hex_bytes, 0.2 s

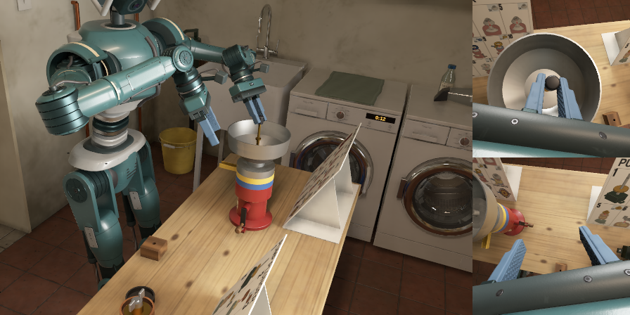R -22 492 1086, 47 88 0, 0 0 -100, 80. L 110 545 1331, 44 79 -42, -69 0 -72, 19. Base. Camera 914, 3 46 89, 100 -7 0

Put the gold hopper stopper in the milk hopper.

8008008008008008004667E17FF834800800800E23800800800
